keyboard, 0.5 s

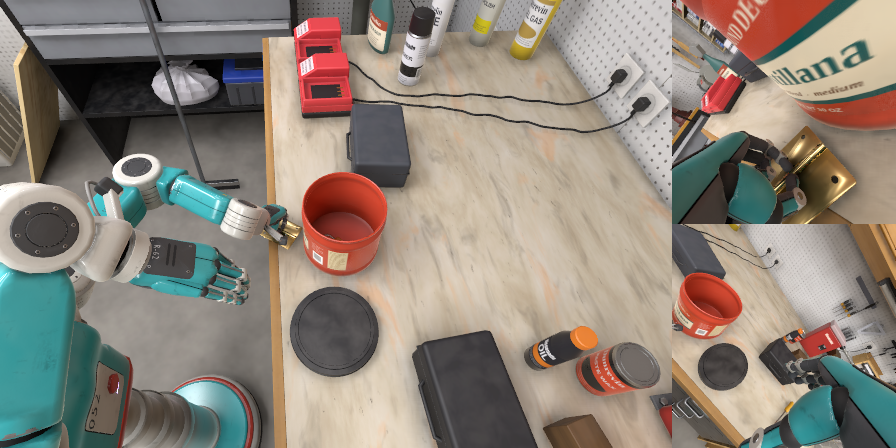R -121 370 152, 0 100 0, 99 0 12, 63, tips 10 -8 81, 14 69 82, 3 70 83, -8 70 80, -19 69 68. L -89 707 418, 10 99 -4, -40 0 -92, 0, tips 11 -22 72, 13 -35 73, 4 -29 45, -7 -27 40, -14 -26 36. Camera 714, 4 85 52, 100 -4 0

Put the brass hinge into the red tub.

L> r31 thumb 0 3 2 index 0 -2 2 middle 0 0 -3 ring 0 -1 -2 little 0 -1 -1
